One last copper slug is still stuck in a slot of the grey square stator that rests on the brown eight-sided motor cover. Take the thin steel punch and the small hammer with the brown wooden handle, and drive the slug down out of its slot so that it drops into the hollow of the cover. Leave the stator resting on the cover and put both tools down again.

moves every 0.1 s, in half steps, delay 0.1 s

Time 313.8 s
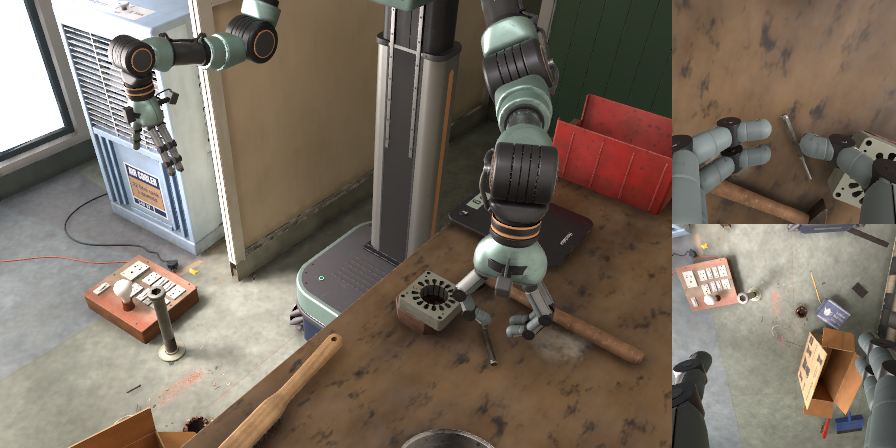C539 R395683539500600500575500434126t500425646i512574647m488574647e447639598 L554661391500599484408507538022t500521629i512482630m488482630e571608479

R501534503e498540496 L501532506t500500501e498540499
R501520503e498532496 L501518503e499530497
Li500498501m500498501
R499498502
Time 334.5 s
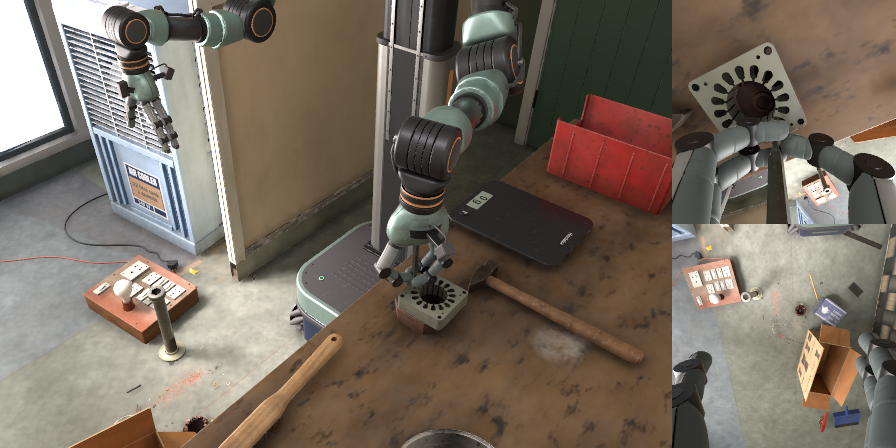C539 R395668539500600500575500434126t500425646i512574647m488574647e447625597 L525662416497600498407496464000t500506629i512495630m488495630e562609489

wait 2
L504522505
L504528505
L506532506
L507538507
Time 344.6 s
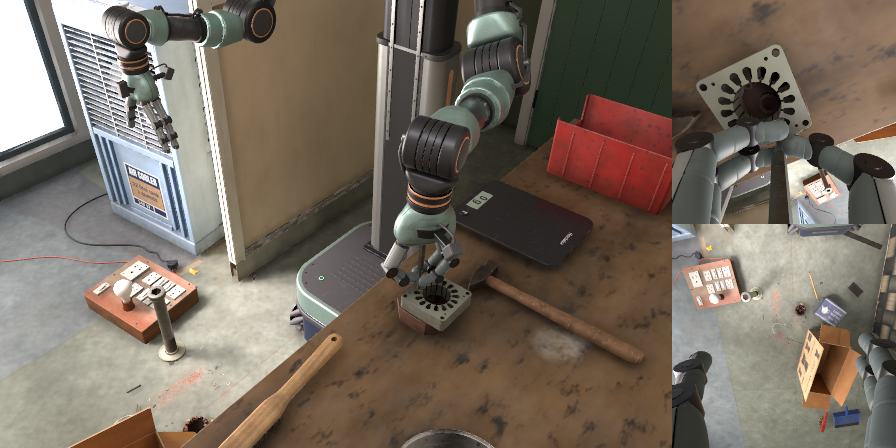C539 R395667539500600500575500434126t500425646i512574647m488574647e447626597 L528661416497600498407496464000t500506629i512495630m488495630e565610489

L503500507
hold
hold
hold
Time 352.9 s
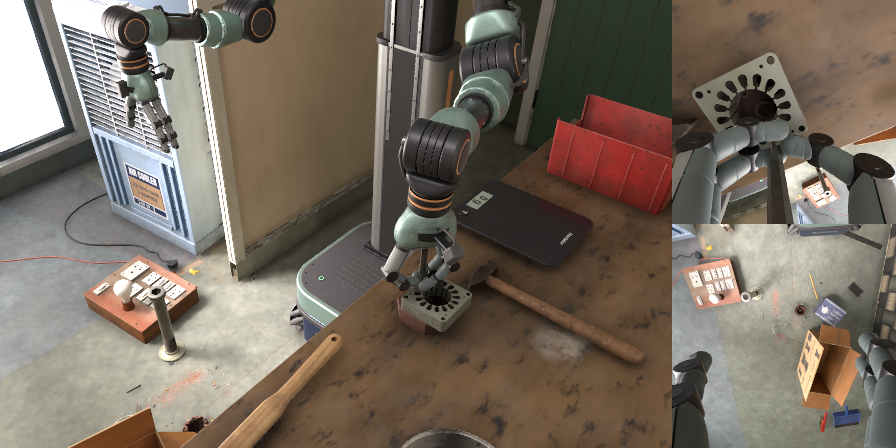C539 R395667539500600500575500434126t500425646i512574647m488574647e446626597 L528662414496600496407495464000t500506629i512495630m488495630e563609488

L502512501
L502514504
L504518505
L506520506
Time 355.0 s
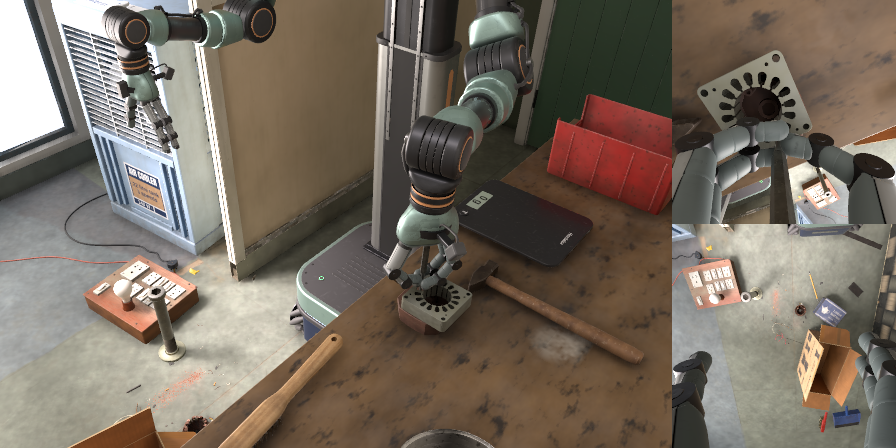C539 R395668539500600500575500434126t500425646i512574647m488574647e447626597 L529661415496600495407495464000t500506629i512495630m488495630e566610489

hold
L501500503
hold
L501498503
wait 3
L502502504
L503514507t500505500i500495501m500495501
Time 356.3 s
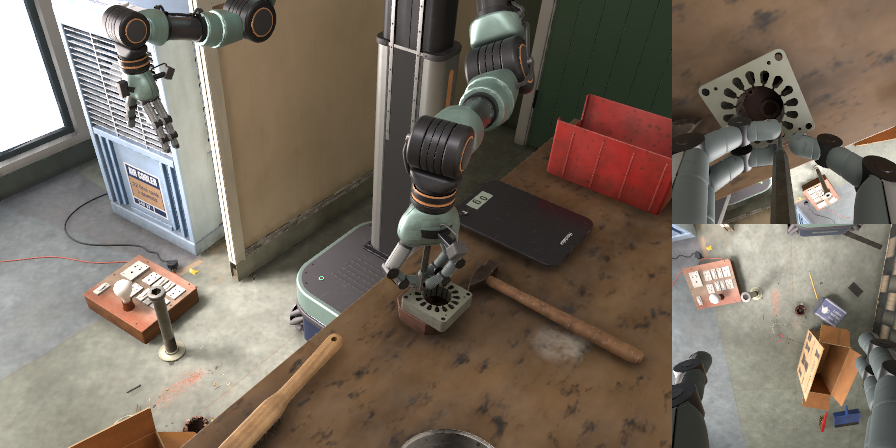C539 R395667540500600500575500434126t500425646i512574647m488574647e447625597 L529662416496600495407494464010t500515630i512487631m488487631e566610489

L502520504
hold
hold
hold
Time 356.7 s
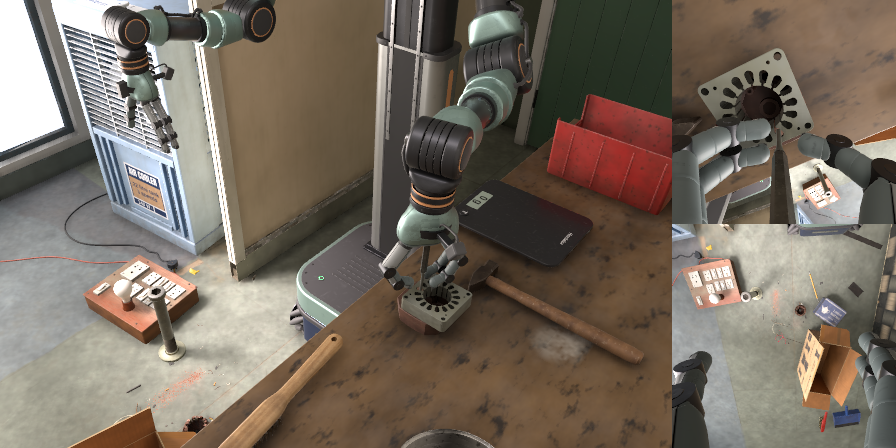C539 R395668539500600500575500434126t500425646i512574647m488574647e446625597 L529662416496600496407495464021t500520630i512481631m488481631e566610489

hold
L503520502
hold
hold
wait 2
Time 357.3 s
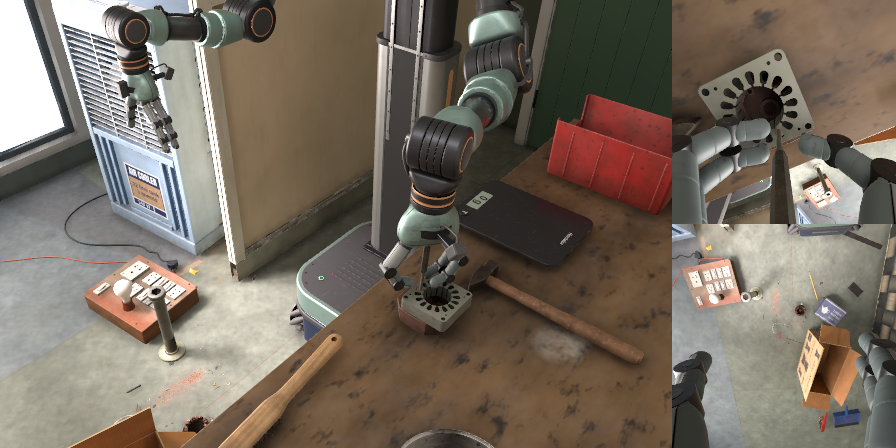C539 R395668539500600500575500434126t500425646i512574647m488574647e447625597 L529662415496600496407495464021t500520630i512481631m488481631e565610489

L500516504t500494500i500505500m500505500
L498512503
L497508505t500494500i500505500m500505500
L497504505t500496500i500505500m500505500
L497502505i500505500m500505500
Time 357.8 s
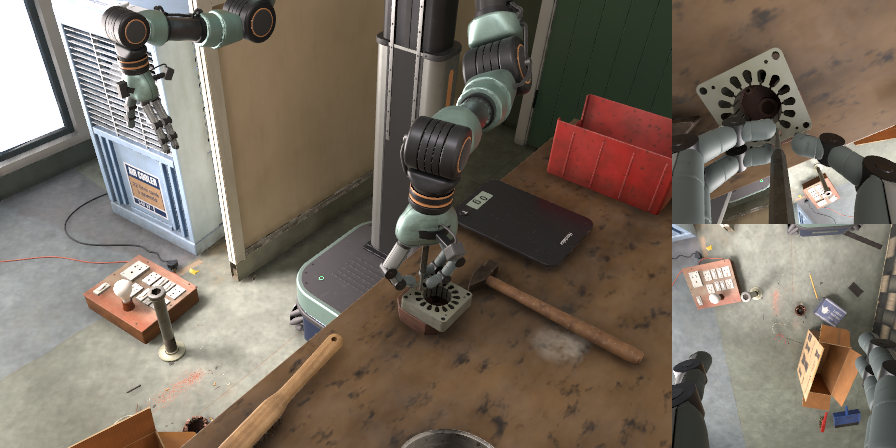C539 R395668539500600500575500434126t500425646i512574647m488574647e447626597 L528662415496600496407495464010t500514630i512486631m488486631e565610489

Lt500497500i500505500m500505500
L500502504t500497500i500505500m500505500
Lt500496500i500505500m500505500
Lt500496500i500505500m500505500
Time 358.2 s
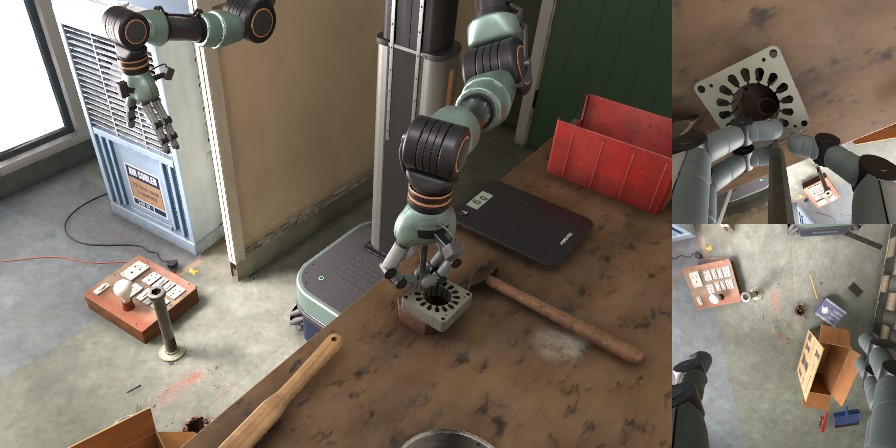C539 R395668539500600500575500434126t500425646i512574647m488574647e447626597 L528661416496600496407495464002t500511630i512491631m488491631e565610489

Lt500495500
Lt500499499i500501499m500501499
Lt500498498i500502499m500502499
Li500502499m500503499
L501502506
L500502507
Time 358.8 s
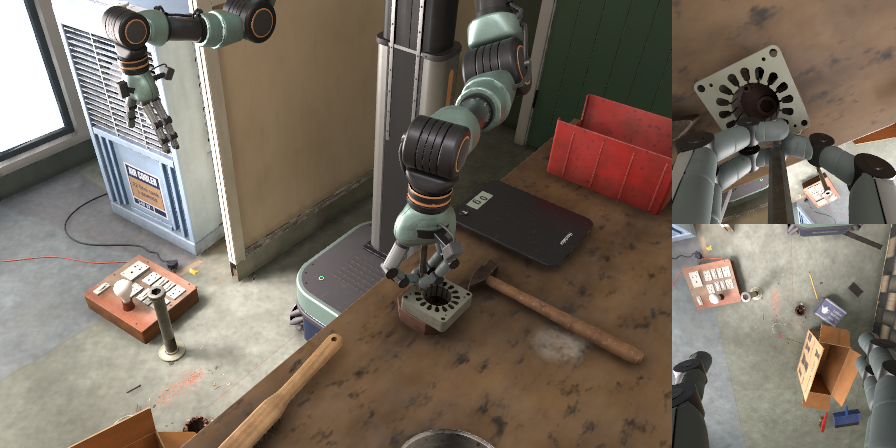C539 R395668539500600500575500434126t500425646i512574647m488574647e447626597 L528661416496600496407495464000t500507629i512496630m488496630e565610489

hold
L498502506
L498502506
L498502506
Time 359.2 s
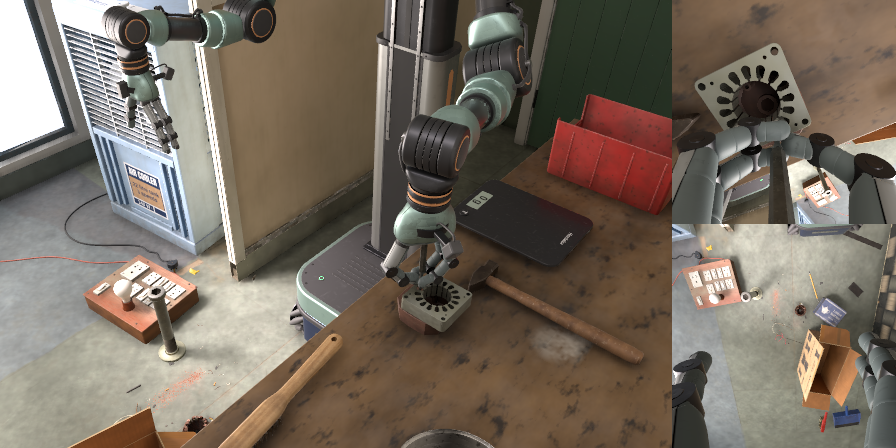C539 R395668539500600500575500434126t500425646i512574647m488574647e447626597 L528661416496600496407495464000t500507629i512496630m488497630e565610490

L498502506
hold
hold
hold
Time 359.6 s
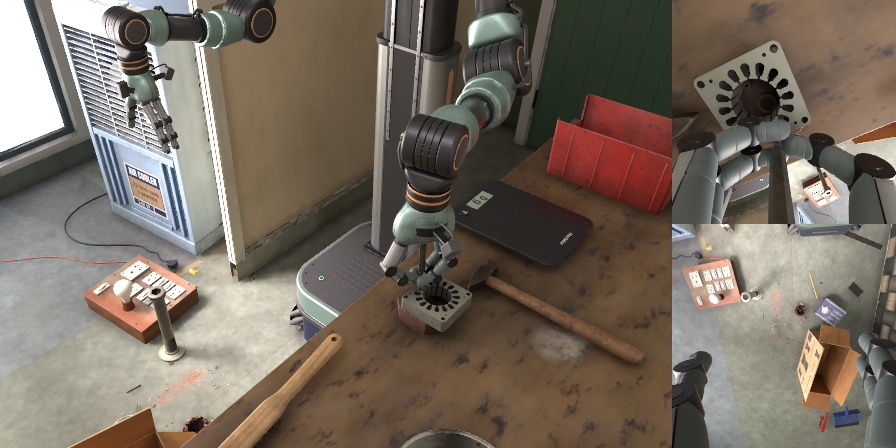C539 R395668539500600500575500434126t500425646i512574647m488574647e447626597 L527661416496600496407495464000t500507629i512496630m488497630e565610490

hold
L498502506
hold
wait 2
L502510504
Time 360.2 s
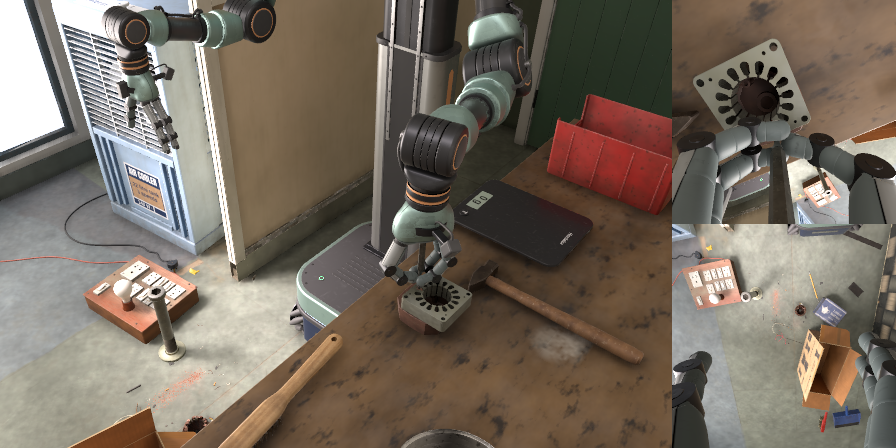C539 R395668539500600500575500434126t500425646i512574647m488574647e447626597 L527661417496600496407495464000t500507629i512496630m488497630e565611490

L502518504
L505524503
L506530502
L510538499
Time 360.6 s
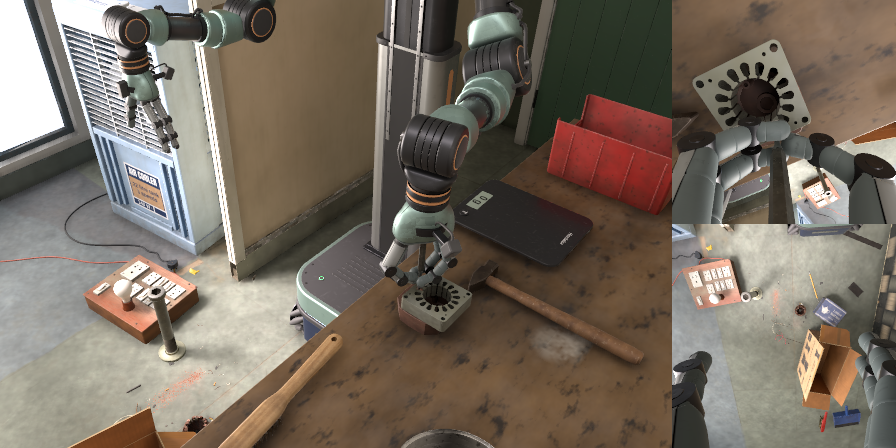C539 R395667540500600500575500434126t500425646i512574647m488574647e447625597 L527662417496600495407495464000t500507629i512496630m488497630e565610490

L510544499
L509550501
L508554503
L508556505
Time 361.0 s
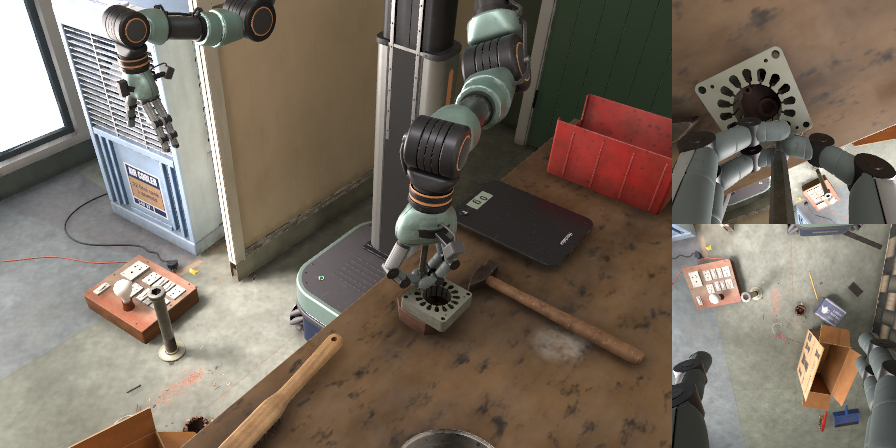C539 R395667540500600500575500434126t500425646i512574647m488574647e446625597 L528662415496600494407494464000t500507629i512496630m488497630e565610489

L508558505
hold
L507558507
hold
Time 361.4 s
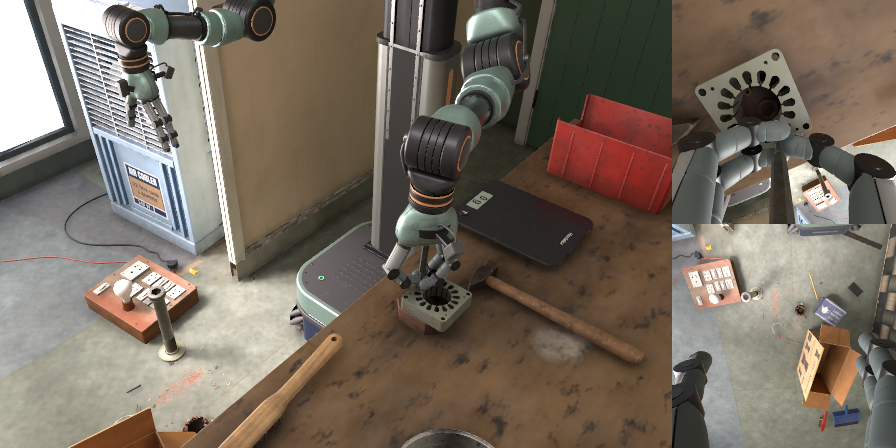C539 R395667540500600500575500434126t500425646i512574647m488574647e446625597 L528662415496600494407494465000t500507629i512496630m488497630e565610489

hold
L507560507
L507562507
L507564507
hold
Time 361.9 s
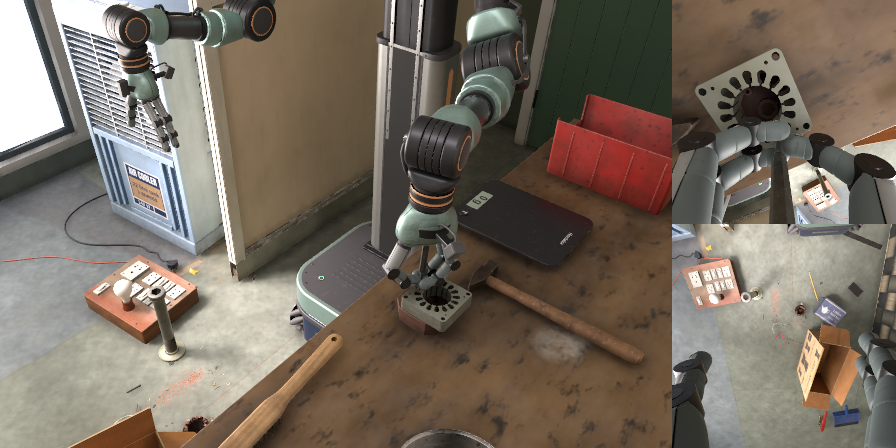C539 R395667540500600500575500434126t500425646i512574647m488574647e447625597 L528662415496600494407494465000t500507629i512496630m488497630e565610489

L507566507
hold
hold
L507568507
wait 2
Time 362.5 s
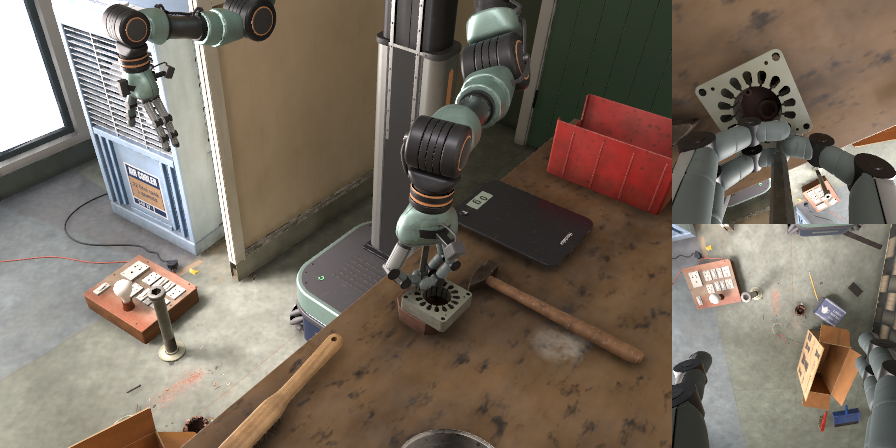C539 R395667541500600500575500434126t500425646i512574647m488574647e447625597 L528662415496600494407494465000t500507629i512496630m488497630e565610489

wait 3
L502508489502500501500
hold
hold
L502510504500500500500
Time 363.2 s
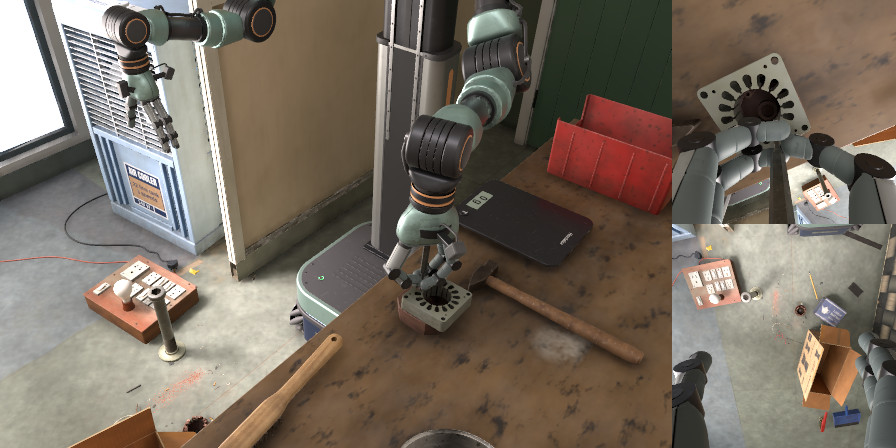C539 R395668539500600500575500434126t500425646i512574647m488574647e446626597 L528662413496600495407494465000t500507629i512496630m488497630e565609489

hold
hold
L502512501
L501500498
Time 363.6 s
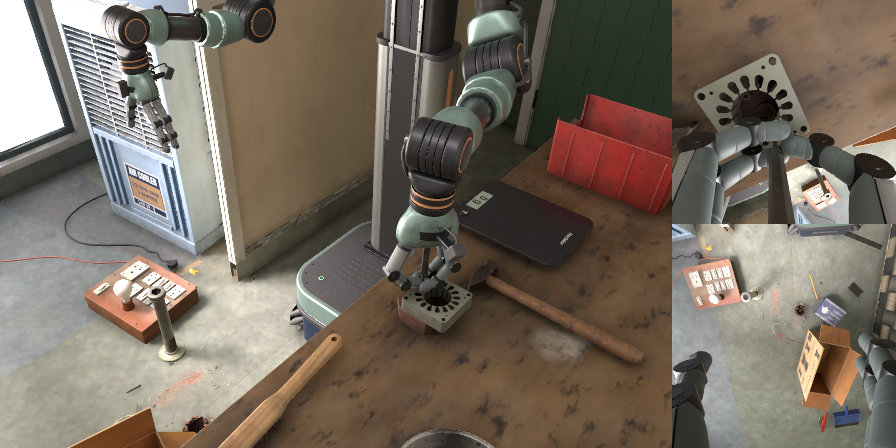C539 R395667539500600500575500434126t500425646i512574647m488574647e447626597 L528662414496600494407494465000t500507629i512496630m488497630e565609489

hold
L502502501
hold
hold
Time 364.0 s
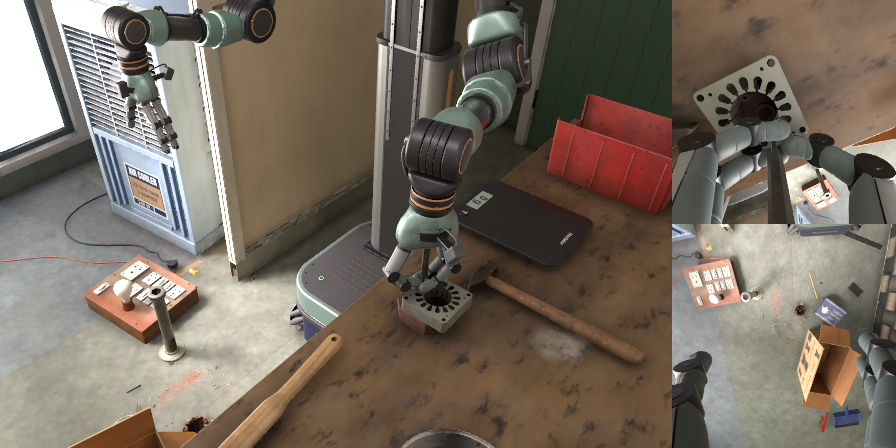C539 R395668539500600500575500434126t500425646i512574647m488574647e447626597 L528662413496600495407494465000t500507629i512496630m488497630e565609489

hold
L502498501
hold
hold
hold
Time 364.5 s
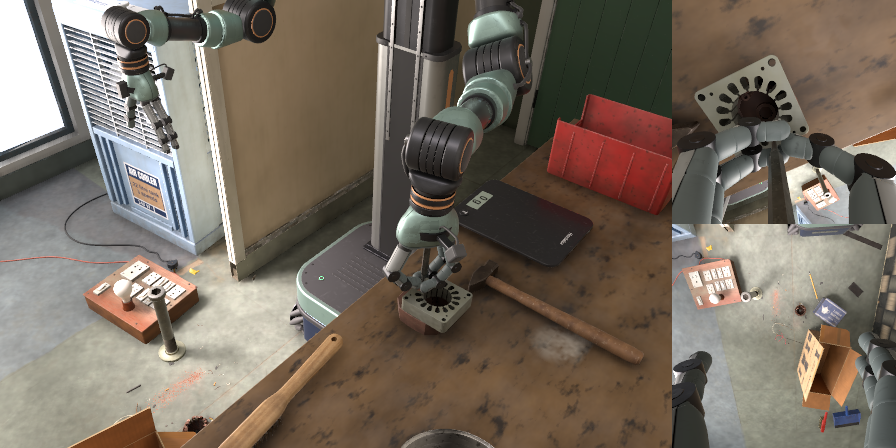C539 R395668539500600500575500434126t500425646i512574647m488574647e447626597 L528661413496600495407494465000t500507629i512496630m488497630e565609489

hold
L503520507500500500500t500500499i500499500m500499500
L505554515503500499500t500505500i500494500m500493500
L508568522t500510501i500488501m500487501
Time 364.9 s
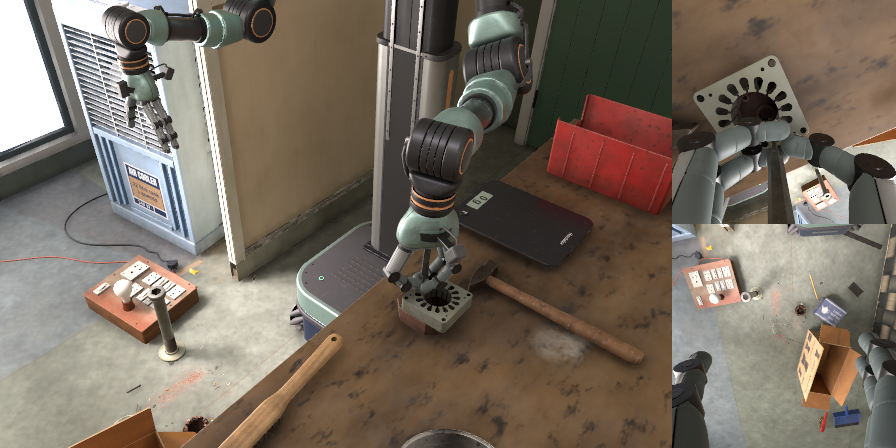C539 R395667540500600500575500434126t500425646i512574647m488574647e447625597 L528662414495600494407493465000t500507628i512495630m488496630e565609489

L509570520t500512502i500487501m500487501
L507570512t500509501m500490501
Li500495500m500494500
Lm500497500
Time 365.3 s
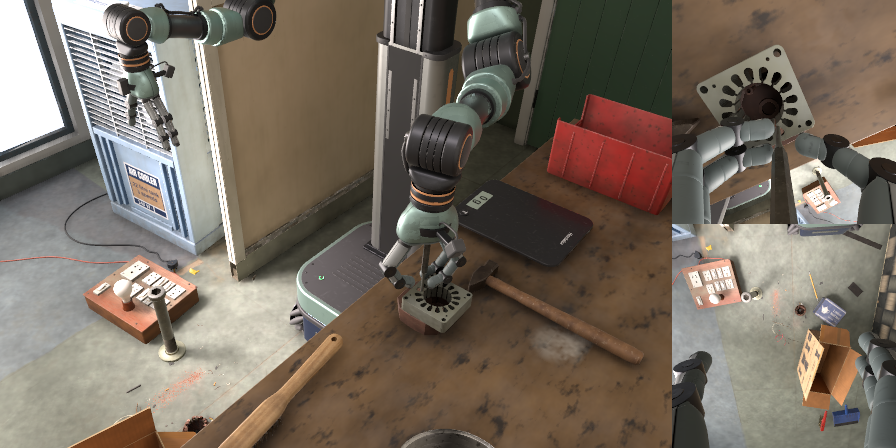C539 R395667541500600499575500434126t500425646i512574647m488574647e446625597 L529662416496600492407493465017t500518630i512483631m488484631e565610489

hold
R501502491 L501508491502500501500t500498500i500501500m500502500
hold
hold
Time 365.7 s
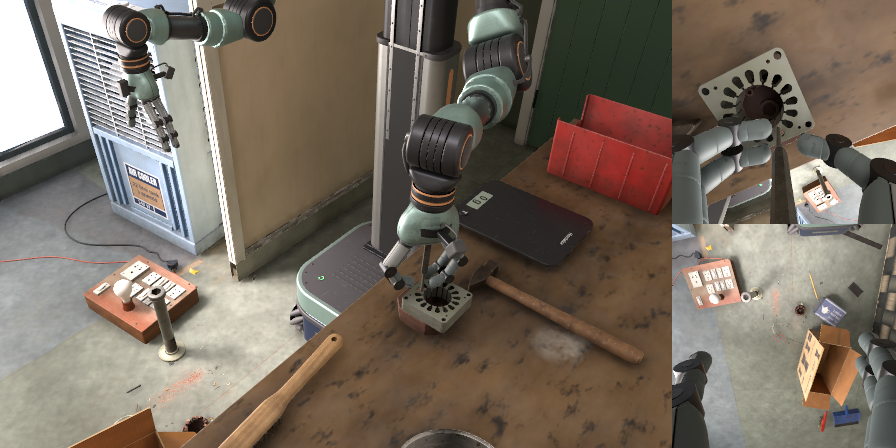C539 R395668540500600500575500434126t500425646i512574647m488574647e447625597 L529661414496600493407494465019t500519630i512483631m488483631e565610489

Li500501500
L502510511500500500500
L502508508
hold
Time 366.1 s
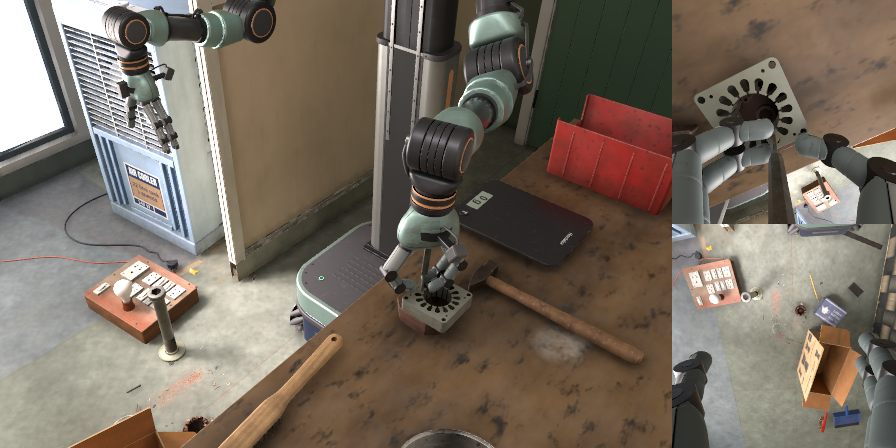C539 R395668540500600500575500434126t500425646i512574647m488574647e447626598 L529662414496600493407493465016t500517630i512484631m488484631e566610489

L502506501
L502504501
L501502503
L500500504
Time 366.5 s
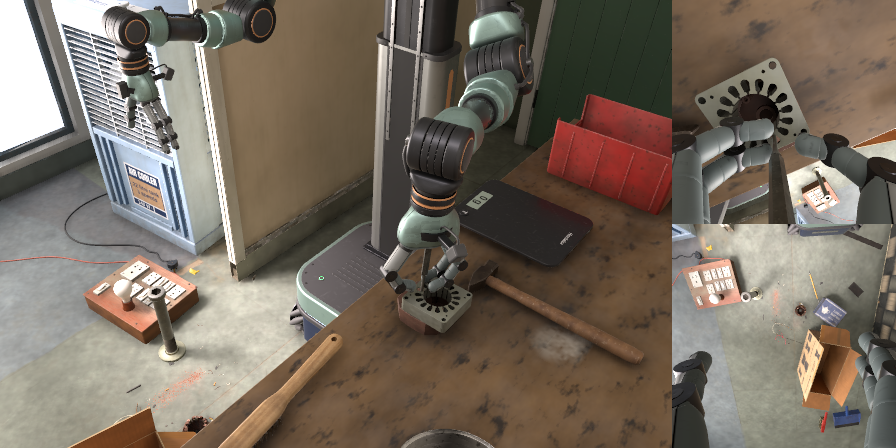C539 R395668539500600500575500434126t500425646i512574647m488574647e447626598 L529662413496600493407494465016t500517630i512484631m488484631e566610489

Li500501500m500501500
L501500506t500495500i500505500m500506500
L501500510
L500500512i500505500m500506500
L500500512t500496500i500505500m500506500
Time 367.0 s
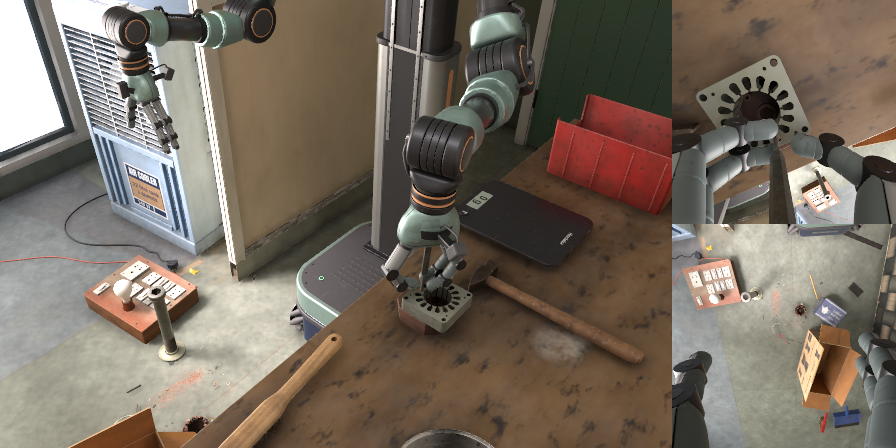C539 R395668539500600500575500434126t500425646i512574647m488574647e447626598 L529661414496600493407493465008t500513630i512488631m488489631e566610489

L499500509t500497500i500505500m500506500
L500500507t500496500i500505500
Lt500496500i500505500
Lt500496500
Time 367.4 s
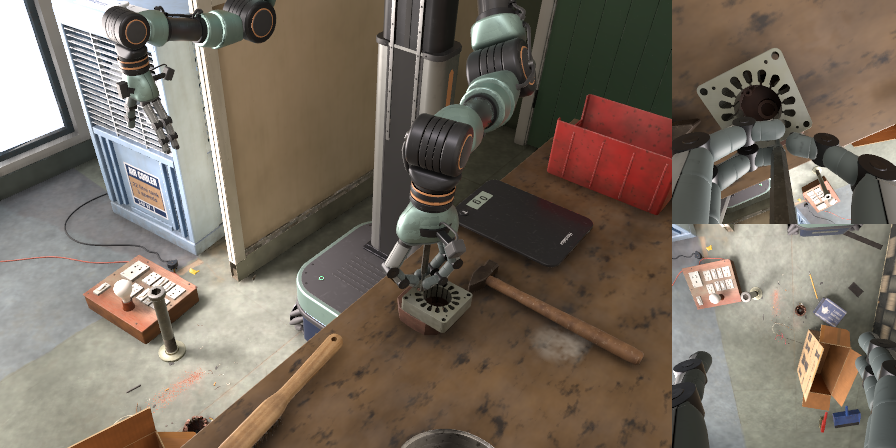C539 R395668539500600500575500434126t500425646i512574647m488574647e447626598 L528661415496600493407493465000t500510630i512493631m488494631e567611490

Lt500500499i500501499m500502499
Lt500499499i500502499m500503499
hold
Lt500498499
L500500504m500501499
L498502506
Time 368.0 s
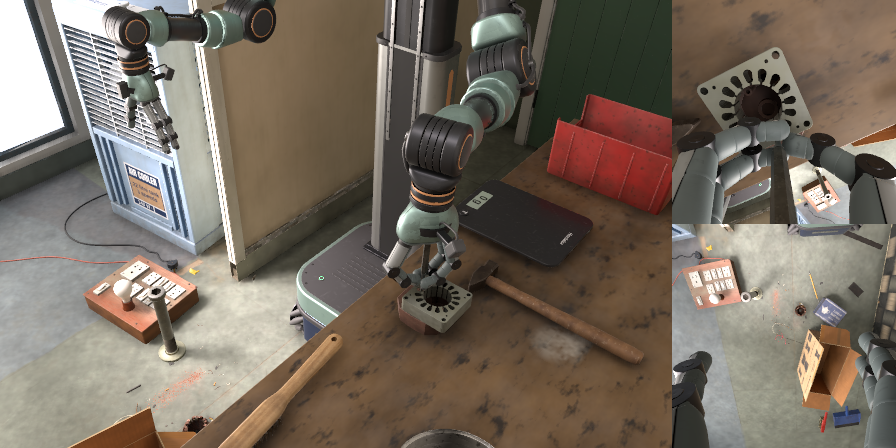C539 R395668539500600500575500434126t500425646i512574647m488574647e447626598 L528661415496600493407493465000t500507629i512496630m488497630e567611490

L497502505
L497500505
L497502505
hold
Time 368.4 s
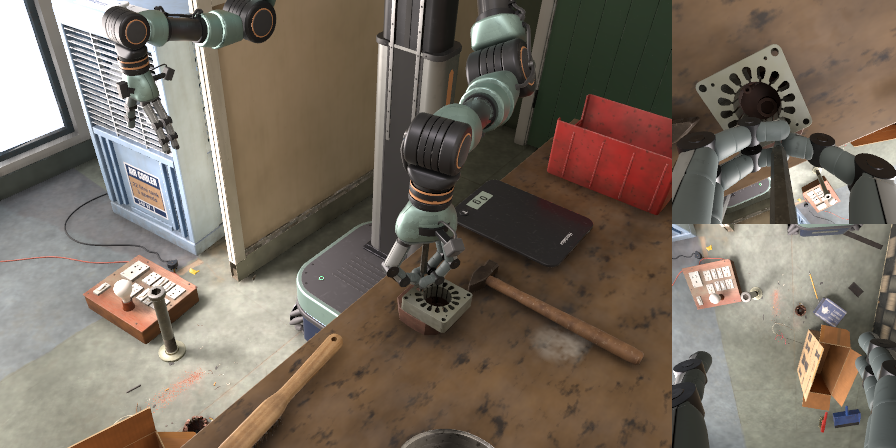C539 R395668539500600500575500434126t500425646i512574647m488574647e447626598 L528662416496600493407494465000t500507629i512496630m488497630e567611491

L500502504
hold
L500502504
hold
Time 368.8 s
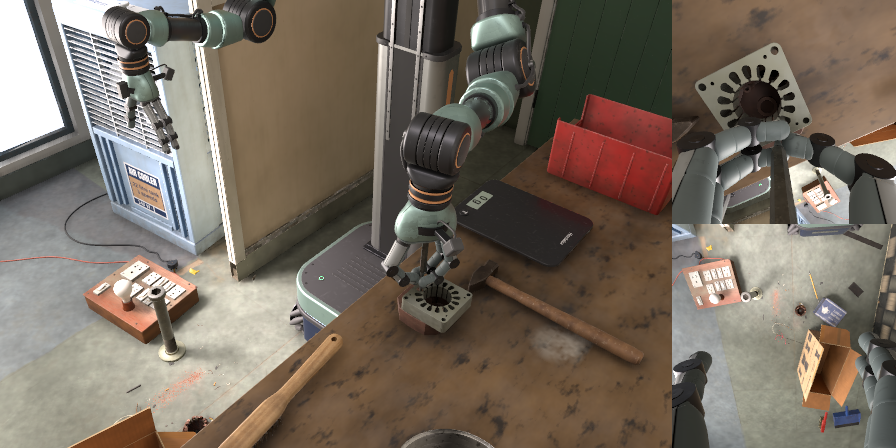C539 R395668539500600500575500434126t500425646i512574647m488574647e447626598 L528662416496600493407493465000t500507629i512496630m488497630e567611491

hold
L497502505
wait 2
L500502504
hold
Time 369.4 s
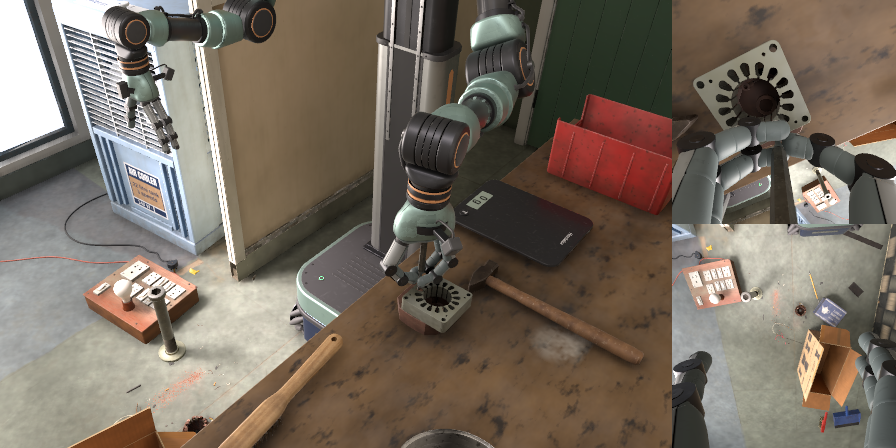C539 R395668539500600500575500434126t500425646i512574647m488574647e447626598 L527662416496600493407494465000t500507629i512496630m488497630e567611491

hold
hold
L501508503t500501500i500499500m500499500
L502512501t500506500i500493500m500493500
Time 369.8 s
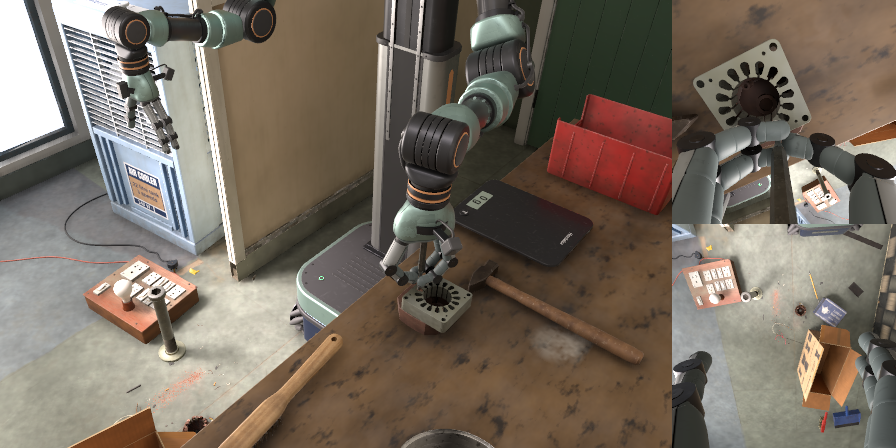C539 R395668539500600500575500434126t500425646i512574647m488574647e447626598 L527662416496600493407493465000t500507629i512496630m488497630e567612491

L506518499t500512500i500487500m500487500
L507522497t500513500i500487500m500484500
L507526497t500509501i500488501
L507530497
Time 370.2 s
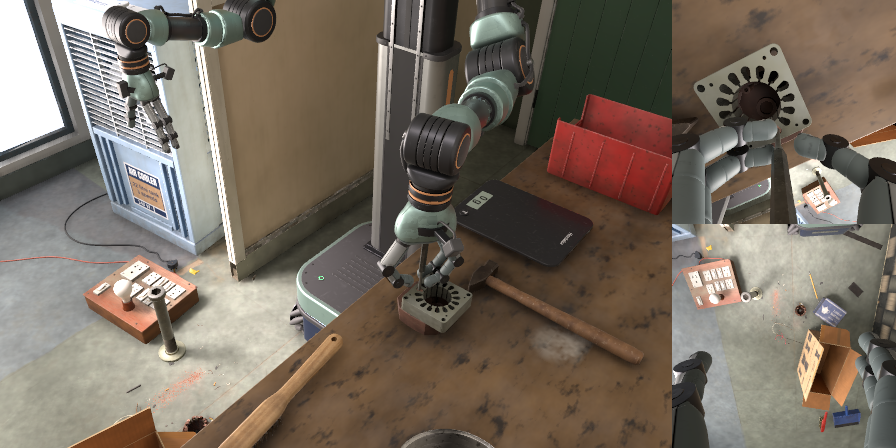C539 R395668540500600500575500434126t500425646i512574647m488574647e447626598 L528662416496600492407493465016t500518629i512485630m488484630e567611490

Li500497500
L506532502i500499500
hold
hold
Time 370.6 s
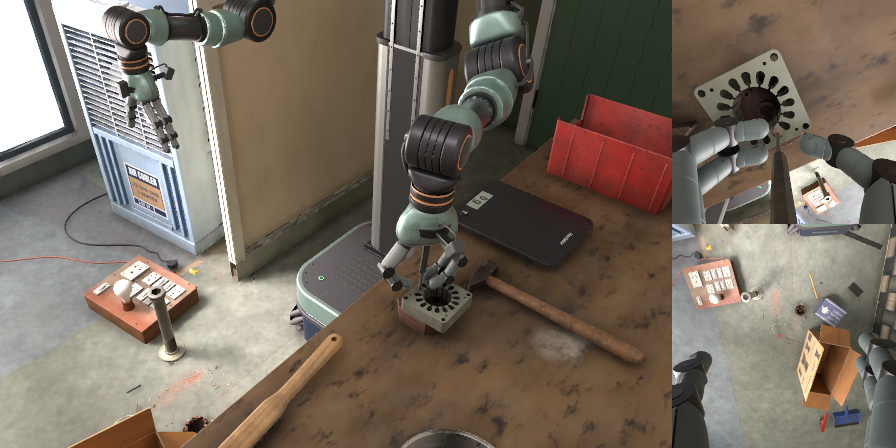C539 R395668540500600500575500434126t500425646i512574647m488574647e447625597 L528662415495600492407493465024t500521630i512480631m488480630e566611490

hold
L506542506
L506550506
L507556507
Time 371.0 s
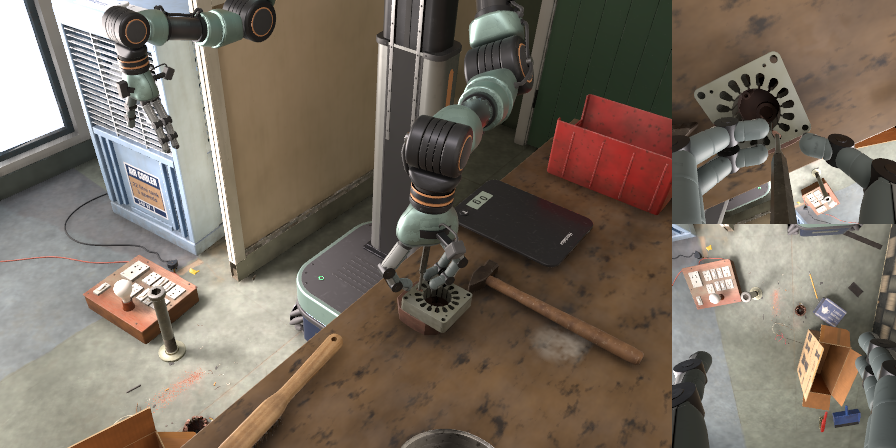C539 R395668540500600500575500434126t500425646i512574647m488574647e446625597 L528662414495600491407493465024t500521630i512480631m488480630e566610490

L507564507
L510578506
L510590506
L502510489502500501500
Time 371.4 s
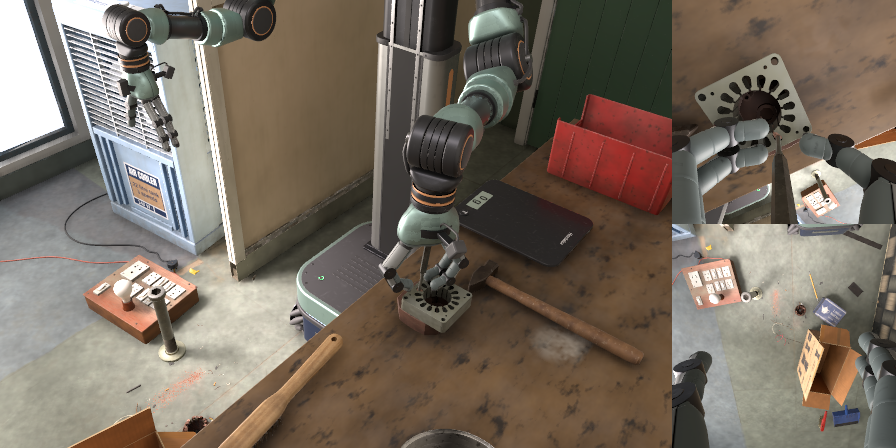C539 R395667541500600499575500434126t500425646i512574647m488574647e446625597 L529662414495599490407492466024t500521630i512480631m488480630e566610490

L500510488
hold
L499510502
R502496508
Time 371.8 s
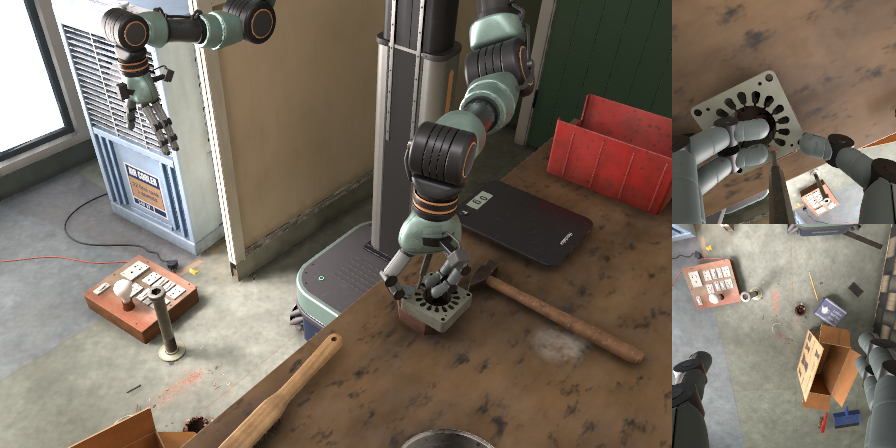C539 R395668538500600501575500434126t500425646i512574647m488574647e446626597 L529662411495599491407492465024t500521630i512480631m488480630e566610489

L503508514498500499500
R501500503
R499500497
L499512502
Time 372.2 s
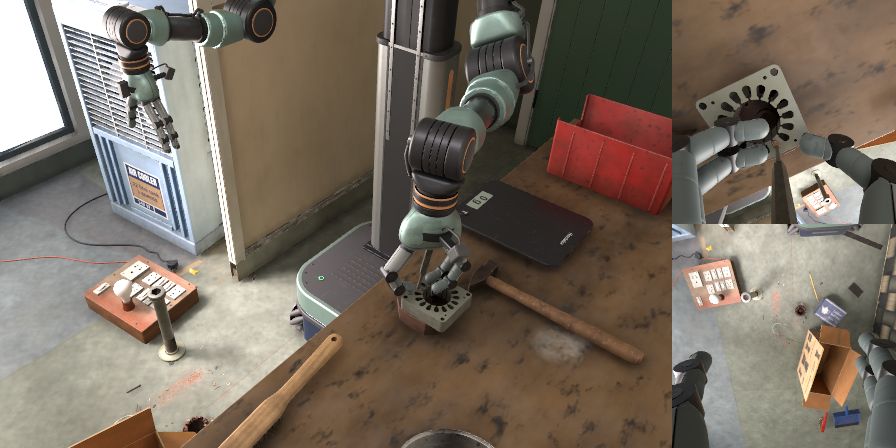C539 R395668540500600500575500434126t500425646i512574647m488574647e447626598 L529662412495599491406492465024t500521630i512480631m488480630e566610489

L500512512503500499500
L500514522505500496500
L502518527508500495500
L500524529508500495500
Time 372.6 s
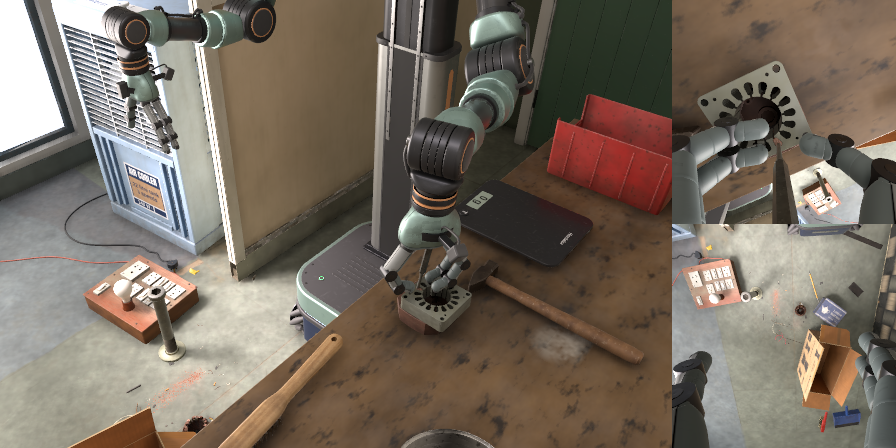C539 R395668539500600500575500434126t500425646i512574647m488574647e447626597 L529662414496600493406494465024t500521630i512480631m488480630e566610489

L502532527508500495500
L502538523508500495500
L504546517
L505554510
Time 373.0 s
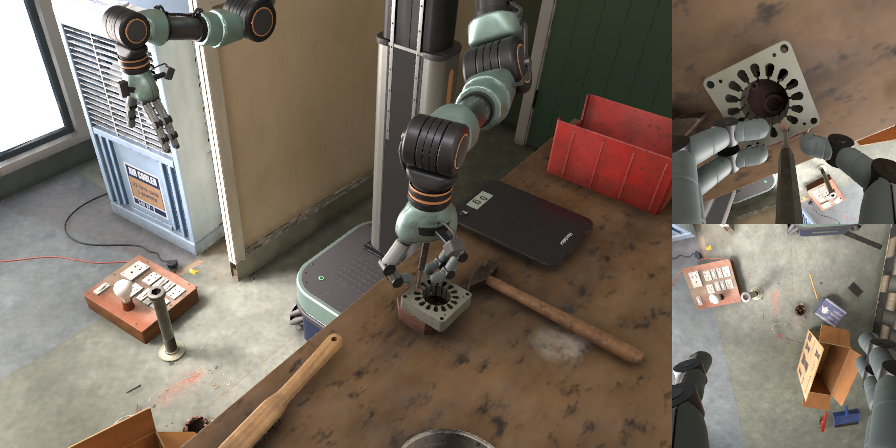C539 R395668540500600500575500434126t500425646i512574647m488574647e447625597 L529662418499600496406497465024t500521630i512480631m488480630e565611490

L507558507
L506560509
hold
L505560508
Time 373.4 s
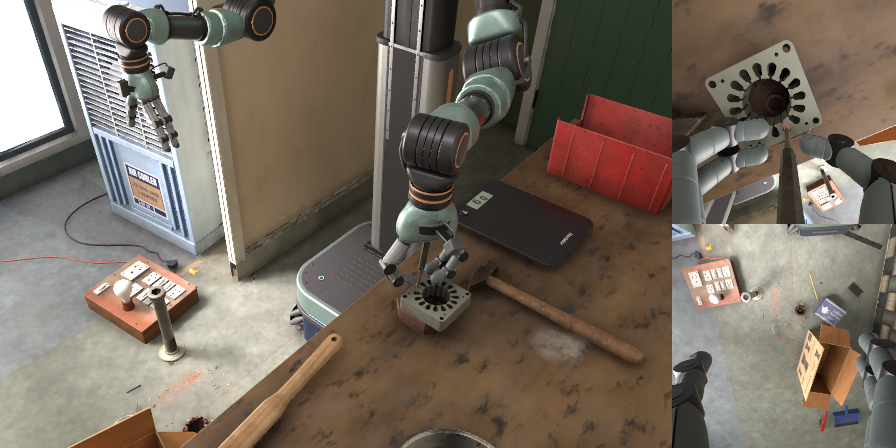C539 R395668540500600500575500434126t500425646i512574647m488574647e446625597 L529662418498600495406497465024t500521630i512480631m488480630e565611490

hold
hold
hold
hold
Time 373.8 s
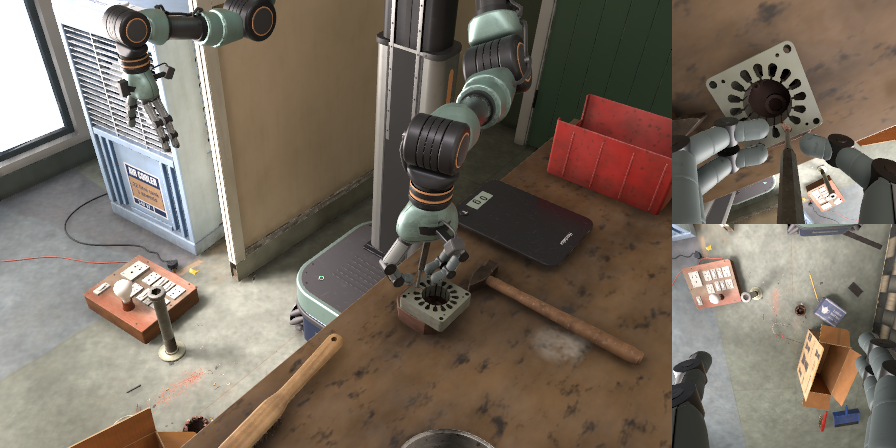C539 R395668540500600500575500434126t500425646i512574647m488574647e446625597 L529662418498600495406497465024t500521630i512480631m488480630e566611490

hold
hold
hold
hold
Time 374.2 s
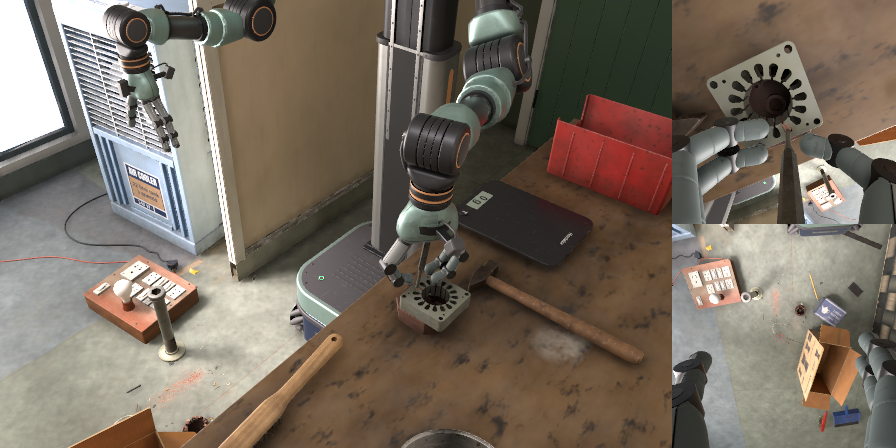C539 R395668540500600500575500434126t500425646i512574647m488574647e446625597 L529662418498600495406496465024t500521630i512480631m488480630e566611490

hold
hold
hold
hold
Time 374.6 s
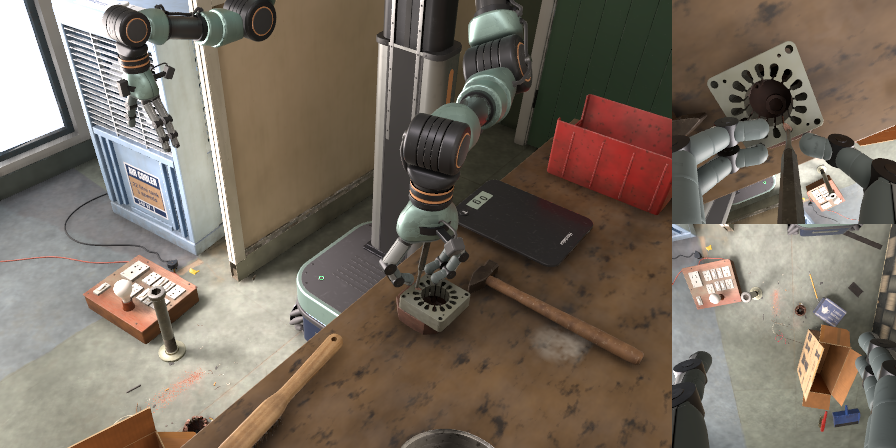C539 R395668540500600500575500434126t500425646i512574647m488574647e446625597 L529662418498600495406496465024t500521630i512480631m488480630e566611490

hold
hold
hold
hold
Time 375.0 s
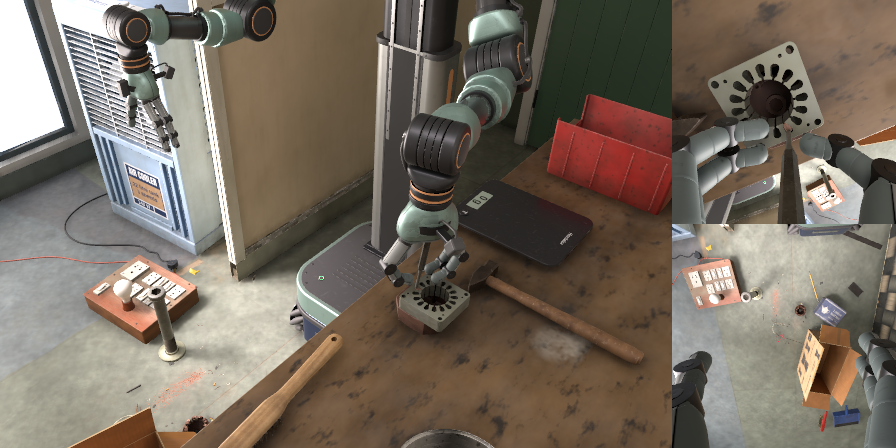C539 R395668540500600500575500434126t500425646i512574647m488574647e446625597 L529662418498600495406496465024t500521630i512480631m488480630e566611490

hold
hold
hold
hold
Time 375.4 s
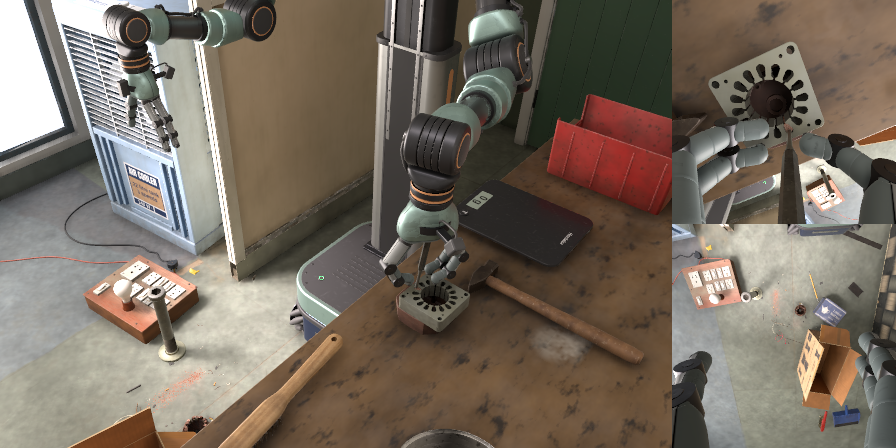C539 R395668540500600500575500434126t500425646i512574647m488574647e446625597 L529662418498600495406496465024t500521630i512480631m488480630e566611490

hold
hold
hold
hold
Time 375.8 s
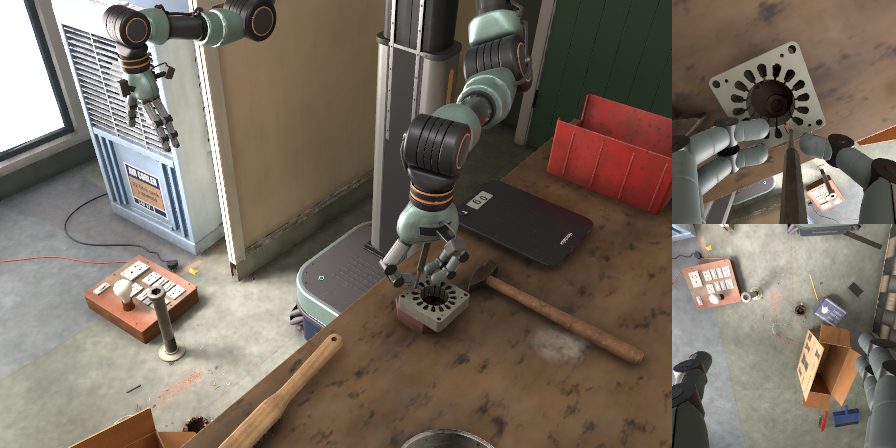C539 R395668540500600500575500434126t500425646i512574647m488574647e446625597 L529662418498600495406496465024t500521630i512480631m488480630e566611490

hold
hold
hold
hold
